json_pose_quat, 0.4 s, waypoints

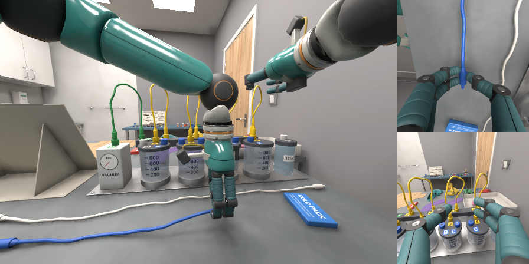R 601 -52 311, 94 30 -14, 30 -95 2, 39, tips 0 -29 146, 12 27 146, -12 28 147. L 461 44 42, -1 -1 -100, 92 39 -2, 8, tips 0 13 144, 12 -12 146, -12 -12 145. Base. Camera 198 22 240, 96 24 -14, 24 -97 0
{"right": {"position": [0.601, -0.052, 0.311], "rotation": [0.094, -0.746, -0.120, -0.648], "gripper": 0.039, "thumb": [0.000, -0.029, 0.146], "index": [0.012, 0.027, 0.146], "middle": [-0.012, 0.028, 0.147]}, "left": {"position": [0.461, 0.044, 0.042], "rotation": [0.002, -0.552, -0.834, 0.009], "gripper": 0.008, "thumb": [0.000, 0.013, 0.144], "index": [0.012, -0.012, 0.146], "middle": [-0.012, -0.012, 0.145]}, "base": [0.000, 0.000, 0.000]}

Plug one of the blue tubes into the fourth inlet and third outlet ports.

{"right": {"position": [0.572, -0.018, 0.291], "rotation": [0.126, -0.730, -0.165, -0.652], "index": [0.012, 0.028, 0.146]}, "left": {"position": [0.481, 0.090, 0.082], "rotation": [-0.010, -0.402, -0.909, 0.107], "gripper": 0.000, "thumb": [0.000, -0.004, 0.136], "index": [0.012, 0.002, 0.140], "middle": [-0.012, 0.002, 0.140]}}
